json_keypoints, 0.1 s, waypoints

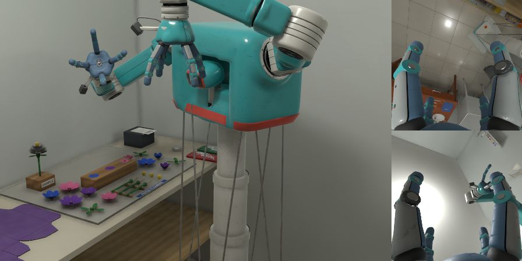R 455 -37 1398, 40 84 37, -92 37 14, 126, tips 0 -73 123, 72 0 123, 0 72 123, -72 0 123. L 425 313 1393, 0 0 -100, 0 -100 0, 126, tips 0 73 123, 73 0 123, 0 -73 123, -73 0 123. Base. Camera 1010 1225 1590, -55 -78 -29, -82 57 0
{"right": {"points": [407.2, -137.5, 1353.8, 521.9, -63.8, 1387.7, 387.9, -9.4, 1408.2], "thumb": [0.0, -72.6, 123.2], "index": [72.4, 0.0, 123.3], "middle": [0.0, 72.4, 123.3], "ring": [-72.4, 0.0, 123.3]}, "left": {"points": [425.0, 313.5, 1512.9, 424.8, 240.3, 1392.9, 424.7, 386.4, 1392.8], "thumb": [0.0, 72.7, 123.1], "index": [72.8, 0.0, 123.1], "middle": [0.0, -72.8, 123.1], "ring": [-72.8, 0.0, 123.1]}, "base": [0.0, 0.0, 0.000]}

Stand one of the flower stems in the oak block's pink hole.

{"right": {"points": [411.8, -161.8, 1333.6, 537.7, -106.3, 1362.2, 414.7, -30.4, 1383.3], "index": [72.3, 0.0, 123.3], "ring": [-72.3, 0.0, 123.3]}, "left": {"points": [424.8, 313.7, 1513.6, 424.7, 240.6, 1393.6, 424.6, 386.7, 1393.5]}, "base": [0.1, 0.0, 0.000]}
